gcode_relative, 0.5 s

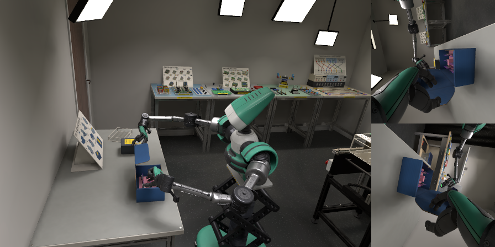R 674 -219 1036, 70 49 -52, -57 82 0, 34, tips 15 22 124, 24 71 126, 6 72 125, -10 40 66, -22 39 59. L 629 166 1039, 67 -47 -57, 50 86 -12, 32, tips 15 -23 124, 24 -70 125, 7 -70 126, -10 -40 66, -21 -39 59. Base. Camera 730 1271 1845, -22 -89 -40, -97 22 7

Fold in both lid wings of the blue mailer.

T1 G91 G1 X0.0 Y0.0 Z0.0 A0.0 B0.0 C0.0 S34.1
T2 G91 G1 X46.3 Y2.6 Z-2.9 A3.0 B-4.2 C-4.2 S31.5
